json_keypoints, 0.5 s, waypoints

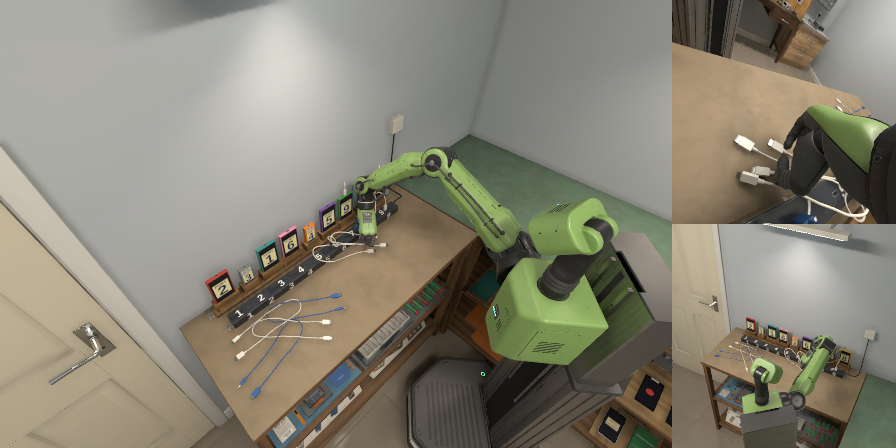R 481 -385 35, 3 -7 -100, -15 99 -7, 6, tips 18 32 106, 18 62 108, 6 43 74, -10 40 66. Base. Camera 478 510 1041, 10 -69 -72, -99 -12 -3
{"arm": {"points": [477.3, -376.6, 154.9, 482.6, -397.3, 36.1, 478.7, -372.0, 34.3], "thumb": [17.6, 32.1, 106.0], "index": [18.1, 61.9, 108.0], "middle": [6.0, 43.5, 74.4], "ring": [-10.1, 40.3, 66.4]}, "base": [0.0, 0.0, 0.000]}

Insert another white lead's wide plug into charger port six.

{"arm": {"points": [449.9, -389.0, 116.9, 453.5, -402.9, -3.0, 449.1, -377.7, -3.3], "thumb": [17.7, 31.4, 106.3], "index": [18.1, 61.5, 107.9], "middle": [5.9, 43.3, 73.7], "ring": [-10.1, 40.3, 66.5]}}
